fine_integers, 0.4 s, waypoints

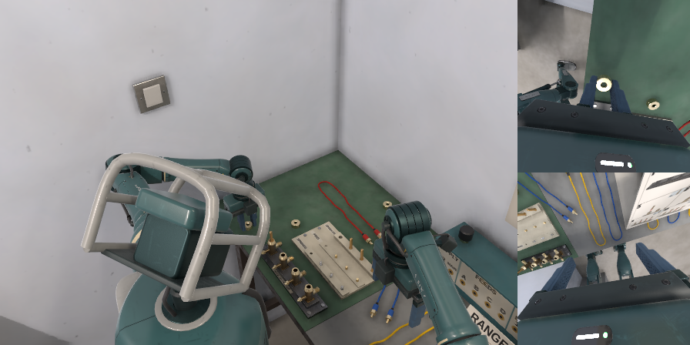R 413 -51 267, 0 0 -100, 0 -100 0, 110. L 295 477 43, 0 0 -100, 100 9 0, 25. Base. Camera -5 -517 1096, 26 73 -64, 92 -39 -8
41318,-5100,26730,-31410,7,-1,11000,29542,47704,4349,21186,23175,62,2479,0,0,0

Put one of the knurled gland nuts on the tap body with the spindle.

41325,-5101,26725,-31410,8,-2,11000,30156,45604,8360,14389,27841,-81,1436,-1,-1,0
